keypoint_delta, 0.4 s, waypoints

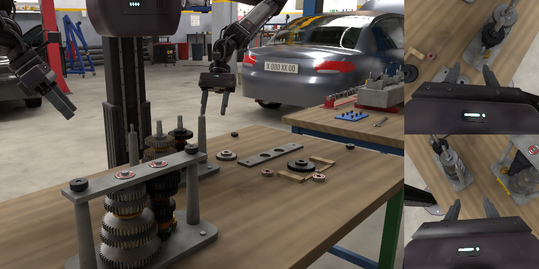R -313 193 850, 55 82 13, 24 0 -97, 53. L 31 264 1141, -17 83 -53, -95 0 30, 53. Base. Camera 439, 0 29 96, 100 1 0

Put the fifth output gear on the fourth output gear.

R501500499498501501499501501 L541574542502499495503499500 B500500500
